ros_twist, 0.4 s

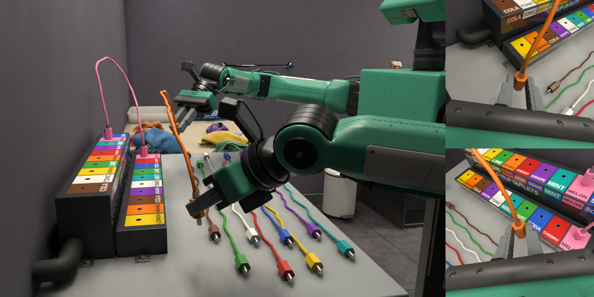R 674 -137 151, 56 56 -60, 71 -71 0, 19. L 666 326 112, 58 -56 -60, -70 -72 0, 19. Base. Camera 727 880 335, -16 -96 -23, -99 17 0

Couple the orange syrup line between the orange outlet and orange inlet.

right_twist: {linear: {x: 0.067, y: 0.253, z: 0.033}, angular: {x: 0.17, y: -0.22, z: -0.56}}
right_gripper: {position: 0.000}
left_twist: {linear: {x: -0.030, y: -0.169, z: 0.005}, angular: {x: -0.15, y: -0.18, z: 0.50}}
left_gripper: {position: 0.000}
cmd_vel: {linear: {x: 0.000, y: 0.000}, angular: {z: 0.000}}
